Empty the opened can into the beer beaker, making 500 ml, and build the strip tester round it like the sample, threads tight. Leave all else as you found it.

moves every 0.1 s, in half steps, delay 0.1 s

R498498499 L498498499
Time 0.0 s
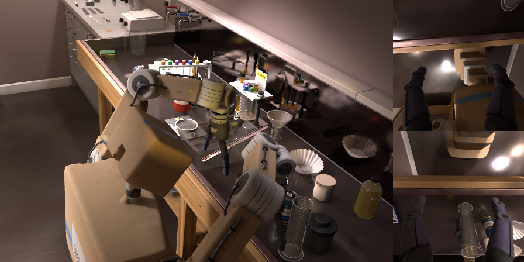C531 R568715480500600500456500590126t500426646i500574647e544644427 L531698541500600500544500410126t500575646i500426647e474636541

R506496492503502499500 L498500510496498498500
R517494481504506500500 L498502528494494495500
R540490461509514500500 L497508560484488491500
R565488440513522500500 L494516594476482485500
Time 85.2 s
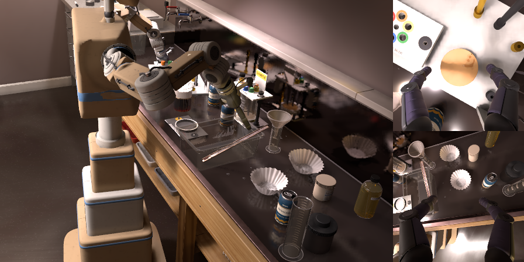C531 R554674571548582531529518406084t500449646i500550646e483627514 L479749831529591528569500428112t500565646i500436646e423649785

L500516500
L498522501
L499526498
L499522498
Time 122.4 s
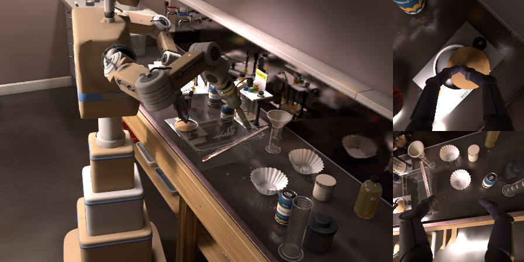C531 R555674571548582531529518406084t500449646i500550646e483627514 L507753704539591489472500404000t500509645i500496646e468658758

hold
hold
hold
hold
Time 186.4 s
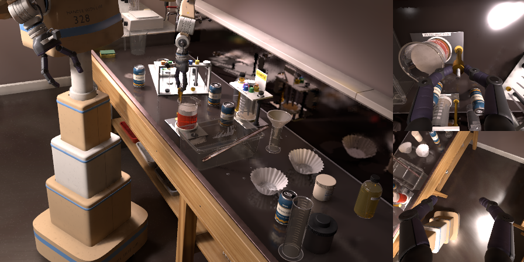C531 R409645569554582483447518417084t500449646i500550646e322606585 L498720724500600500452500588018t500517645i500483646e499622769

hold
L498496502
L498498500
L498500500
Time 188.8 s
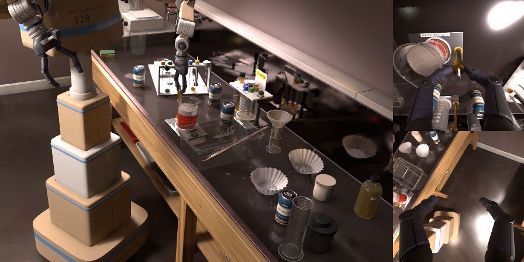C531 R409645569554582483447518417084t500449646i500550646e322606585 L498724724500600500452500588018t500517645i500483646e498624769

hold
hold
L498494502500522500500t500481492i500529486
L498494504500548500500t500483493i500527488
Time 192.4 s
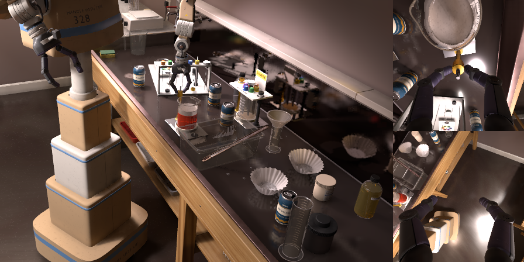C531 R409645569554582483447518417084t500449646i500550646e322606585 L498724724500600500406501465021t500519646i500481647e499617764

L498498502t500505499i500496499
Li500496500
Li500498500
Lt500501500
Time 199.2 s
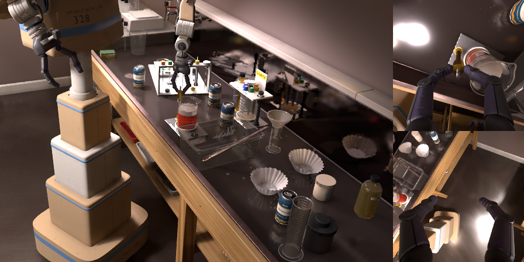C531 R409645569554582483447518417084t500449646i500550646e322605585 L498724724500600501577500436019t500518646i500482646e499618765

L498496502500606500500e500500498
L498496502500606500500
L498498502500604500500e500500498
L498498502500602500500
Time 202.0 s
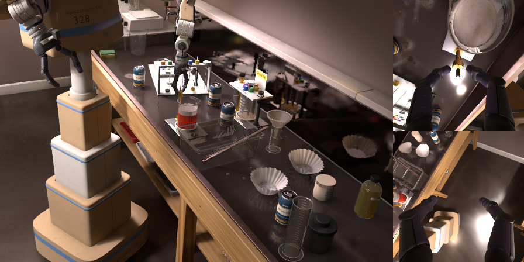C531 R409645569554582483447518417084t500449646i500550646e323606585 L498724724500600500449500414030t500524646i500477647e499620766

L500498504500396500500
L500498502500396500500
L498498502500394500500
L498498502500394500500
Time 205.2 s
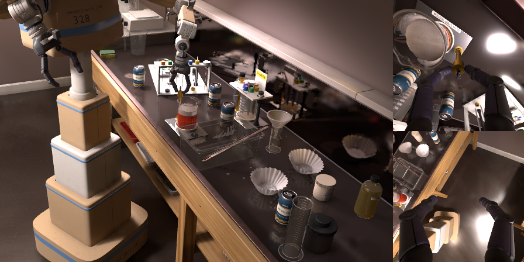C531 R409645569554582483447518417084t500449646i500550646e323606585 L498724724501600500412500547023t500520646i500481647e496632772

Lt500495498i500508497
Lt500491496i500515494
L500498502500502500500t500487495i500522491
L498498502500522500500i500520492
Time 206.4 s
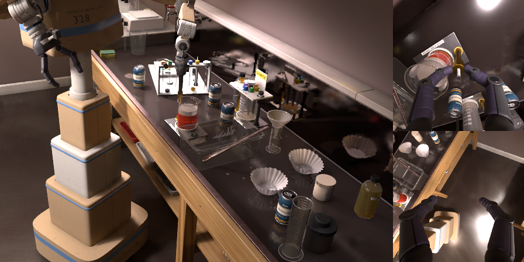C531 R409645569554582483447518417084t500449646i500550646e322605585 L498724724500600500508500600019t500518646i500482646e498628770

L498498502500604500500
L498496502500604500500
L498498502500602500500
L498498502500604500500e503482488
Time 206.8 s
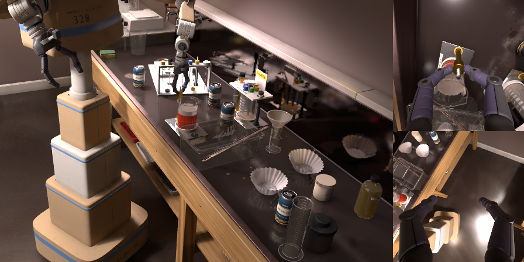C531 R409645569554582483447518417084t500449646i500550646e322605585 L498724724500600500581500559019t500518646i500483646e498624768

L498496502500604500500
L498498502500604500500
L498498502500604500500
L498496502500604500500
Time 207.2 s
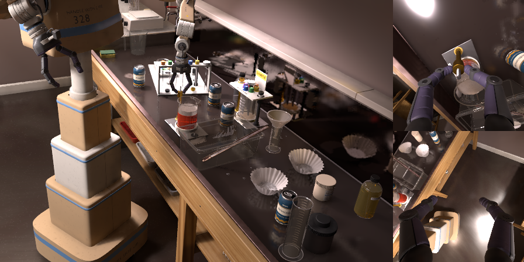C531 R409645569554582483447518417084t500449646i500550646e322605585 L498724724500600500600500497019t500518646i500483646e499621767

L498498502500604500500
L498498502500606500500
L498496502500602500500
L498498502500604500500e500502498
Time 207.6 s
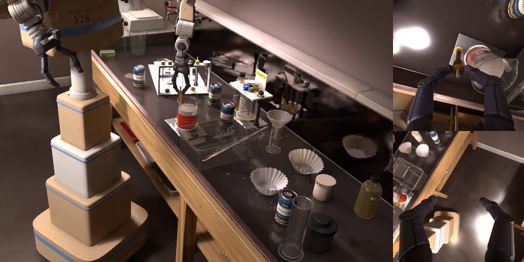C531 R409645569554582483447518417084t500449646i500550646e322605585 L498724724500600500570500429019t500518646i500483646e499619765

L498498502500604500500
L498496502500604500500e500504498
L498498502500604500500
L498498502500602500500e500502498
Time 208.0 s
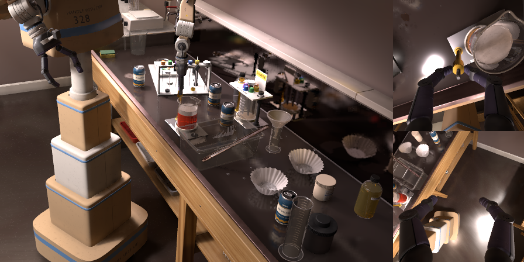C531 R409645569554582483447518417084t500449646i500550646e322606585 L498725724500600500501500400019t500518646i500483646e499619765

L498496502500604500500e500502498
L498498502500606500500
L498498502500602500500e500502498
L498496502500584500500
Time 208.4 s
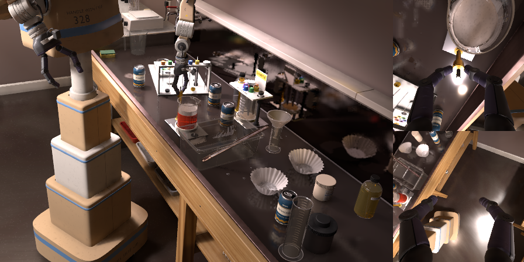C531 R409645569554582483447518417084t500449646i500550646e323606585 L498725724500600500432500427019t500518646i500482647e499618765

L498498502500562500500
L498498502500536500500
hold
hold
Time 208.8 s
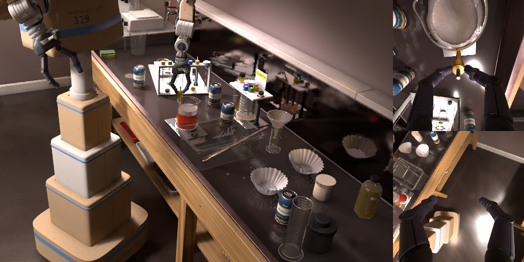C531 R409645569554582483447518417084t500449646i500550646e323606585 L498725724500600500410500457019t500518646i500482647e499618764

Lt500490496i500515494
Lt500497499i500505499
Lt500501500i500499500
Lt500503500i500497500
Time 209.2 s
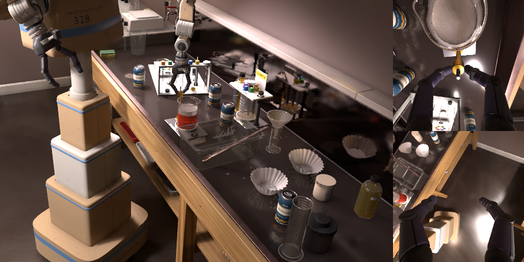C531 R409645569554582483447518417084t500449646i500550646e323606585 L498725724500600500410500457021t500519646i500482647e499618764

Lt500505500i500496500
hold
Lt500502500i500497500
Lt500501500
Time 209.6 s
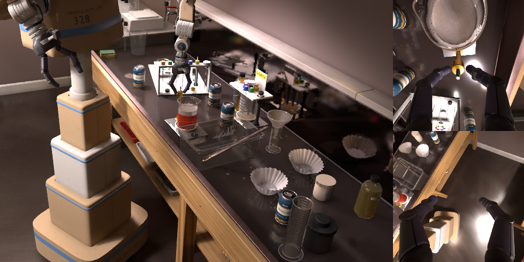C531 R409645569554582483447518417084t500449646i500550646e323606585 L498725724500600500410500457030t500523646i500477647e499618764

L498498504500496500500
L498498504500478500500
L498498502500454500500
L500498502500426500500
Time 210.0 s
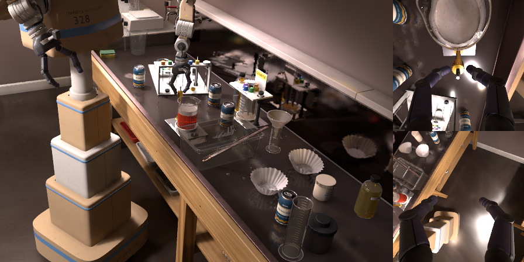C531 R409645569554582483447518417084t500449646i500550646e323606585 L498725724500600500415500448031t500524646i500476647e499618765

L500498504500404500500
L498498504498394500500
L498496502498390500500
L498498502500390500500
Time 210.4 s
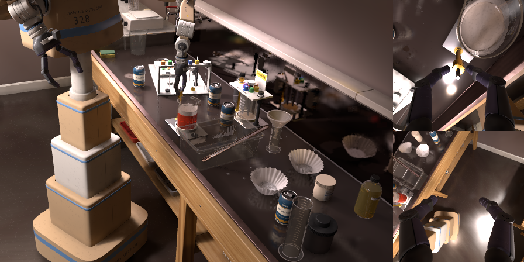C531 R409645568554582483447519417084t500449646i500550646e323606585 L498725724500600500469500405031t500524646i500476647e499621767

L500498502500392500500
L500498502500392500500
L498498504500390500500
L498498502500392500500
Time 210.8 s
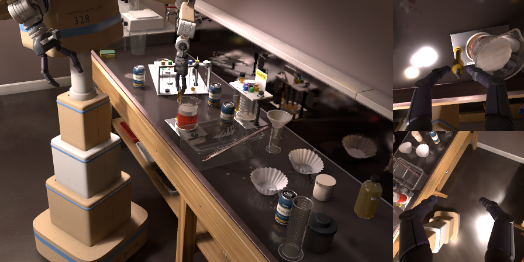C531 R409645568554582483447518417084t500449646i500550646e323606585 L498724724500600500546500411031t500524646i500476647e498625769

L498498502500392500500
L498498502500390500500e496512500
L498498502500388500500
L498498502500392500500
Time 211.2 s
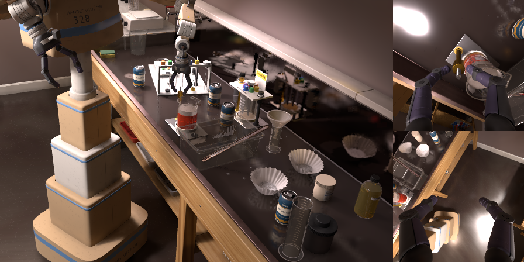C531 R409645569554582483447518417084t500449646i500550646e323606585 L498724724500600500596500471031t500524646i500476647e497629771

L498498504500392500500
L500496502500392500500
L500498502500390500500e498508496
L498498502500388500500e501498494
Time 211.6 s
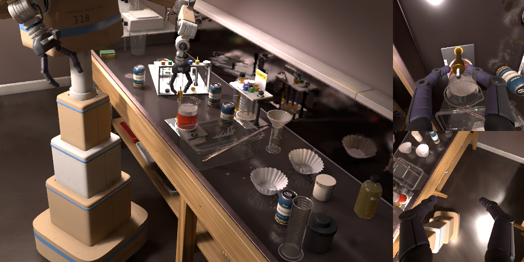C531 R409645569554582483447518417084t500449646i500550646e322605585 L498724724500600500582500557031t500524646i500476647e496632772

L498498504500392500500
L498498502500392500500e500502498
L498498502500390500500e501496494
L498498502500390500500
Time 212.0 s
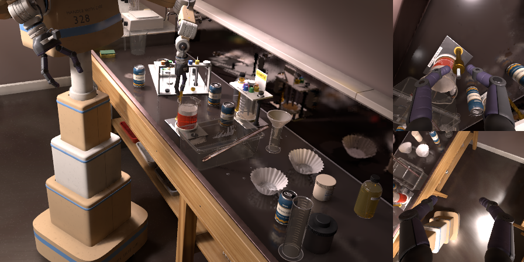C531 R409645569554582483447518417084t500449646i500550646e322606585 L498725724500600500526500597031t500524646i500476647e496632772

L500496502500396500500e500500498
L500498504500412500500e502494496
L498498502500436500500
L498498502498466500500
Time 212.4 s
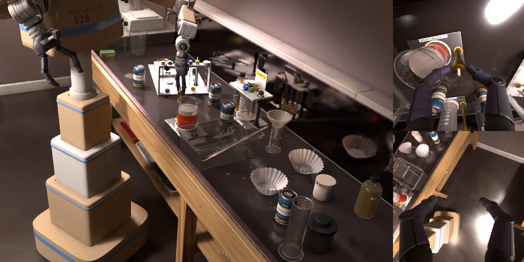C531 R409645569554582483447518417084t500449646i500550646e322605585 L498725724500600500455499589031t500524646i500476647e497632771

hold
L500498502500498498500
hold
L498496502500500500500
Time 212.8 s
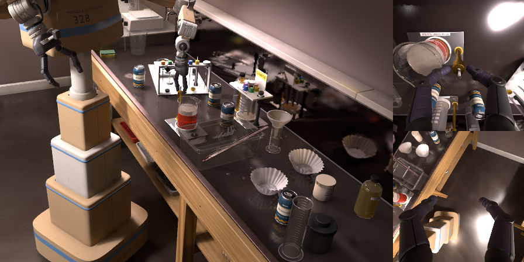C531 R409645569554582483447518417084t500449646i500550646e322605585 L498725724500600500450500587031t500524646i500476647e496632772

Lt500495500i500506500
hold
Lt500495500
Lt500500501i500506500
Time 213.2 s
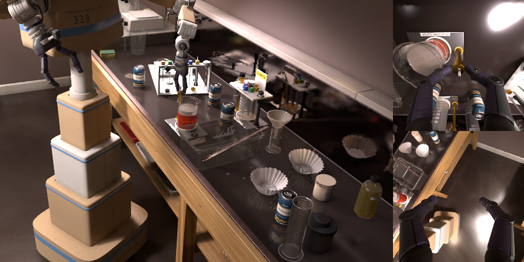C531 R409645569554582483447518417084t500449646i500550646e322605585 L498724724500600500450500587023t500520646i500480647e497632772

Lt500497499i500505498
Lt500492497i500512495
Lt500487495i500518492
Lt500486495i500519492
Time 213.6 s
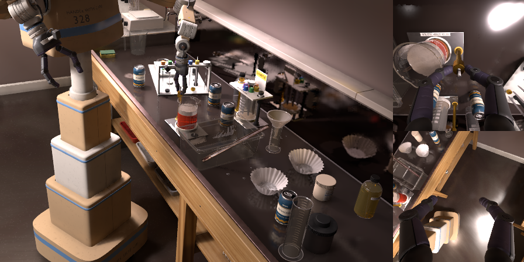C531 R409645568554582483447518417084t500449646i500550646e322605585 L498724724500600500450500587020t500519646i500482647e497632772

L498498504500504500500i500519492
L498498504500522500500t500487495
L498498502500546500500
L498498502500570500500
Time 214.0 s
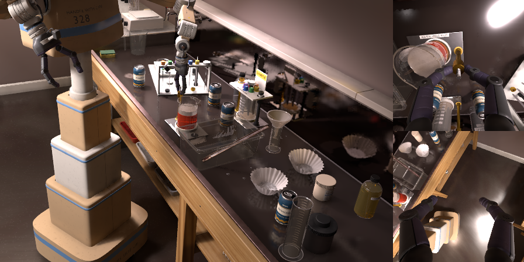C531 R409645568554582483447518417084t500449646i500550646e322605585 L498725724500600500465500594019t500518646i500482646e497631771

L500498502500588500500
L500498502500598500500e505482489
L498498502500600500500
L498498502500600500500
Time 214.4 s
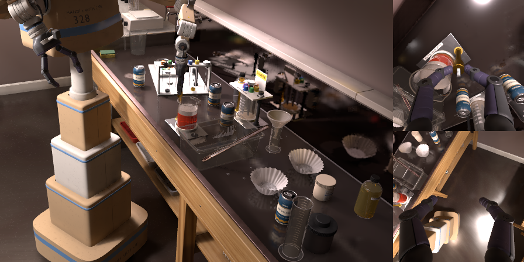C531 R409645569554582483447518417084t500449646i500550646e322606585 L498725724500600500523500597019t500518646i500483646e497629771

L500498502500600500500
L498498502500600500500
L498498502500596500500
L498498502500600500500e503482488
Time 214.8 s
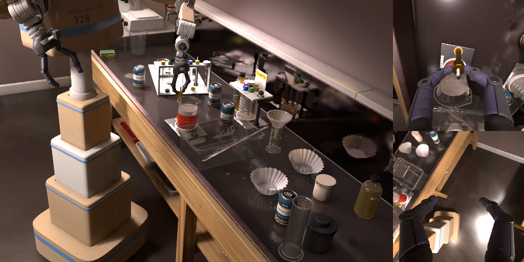C531 R409645569554582483447518417084t500449646i500550646e323606585 L498725724500600500582500558019t500518646i500483646e498627770

L498498502500600500500
L498498502500600500500
L498498502500598500500
L498498502500582500500
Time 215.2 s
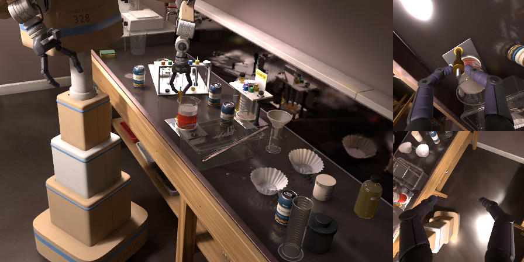C531 R409645569554582483447518417084t500449646i500550646e322605585 L498725724500600500598500481019t500518646i500483646e498623768

L498498502500562500500
L498498502500534500500
hold
hold
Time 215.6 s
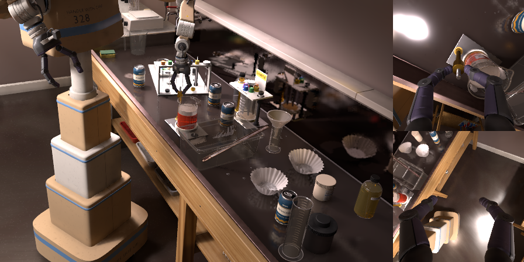C531 R409645569554582483447518417084t500449646i500550646e322605585 L498725724500600500588500453019t500518646i500483646e499622767

L498498502500522500500t500484493i500523490
L498498502500542500500t500474487i500536480
L498498502500536500500t500470484i500542474e501490490
L498496502500524500500t500470483i500542473
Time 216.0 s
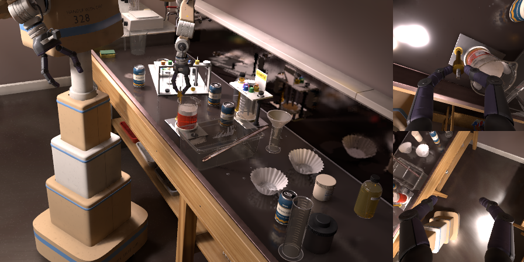C531 R409645569554582483447518417084t500449646i500550646e322605585 L498725724500600500578500438018t500518645i500483646e499621767

L498496502500532500500
L498496502500544500500
L498496502500542500500i500542473
L498496502500534500500
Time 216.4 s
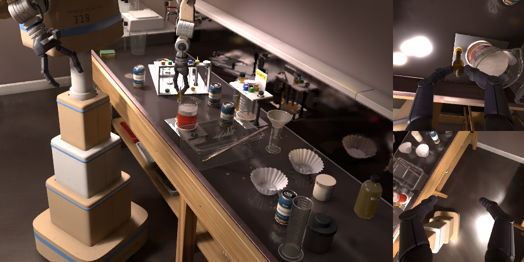C531 R409645569554582483447518417084t500449646i500550646e322605585 L498725724500600500560500420018t500517645i500483646e499620765

L498496502498528500500
L498496502498528500500
L498496502500526500500
L498496502500524500500
